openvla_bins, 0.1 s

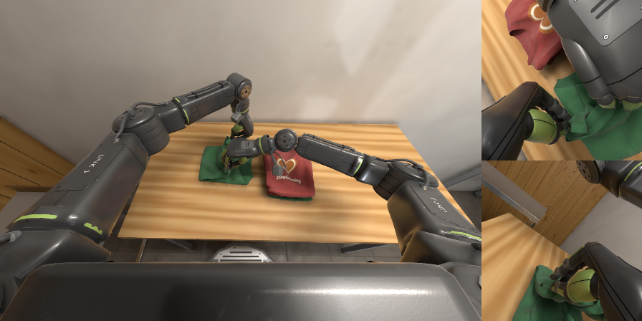R -43 17 585, -43 50 75, -90 -30 -32, 0, tips 17 39 126, 26 52 126, 5 53 127, -13 47 122, -28 49 110. L -28 -87 661, -55 44 71, -83 -36 -42, 0, tips 15 -39 125, 22 -51 126, 5 -50 126, -13 -47 122, -28 -49 110. Base. Head 0 55. Camera 598, 0 -57 -82

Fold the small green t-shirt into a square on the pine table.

134 131 132 128 126 130 0 128 128 128 128 128 128 128 128 128 128 128 128 128 128 128 133 131 132 128 123 132 0 128 128 128 128 128 128 128 128 128 128 128 128 128 128 128 128 128 128 128 128
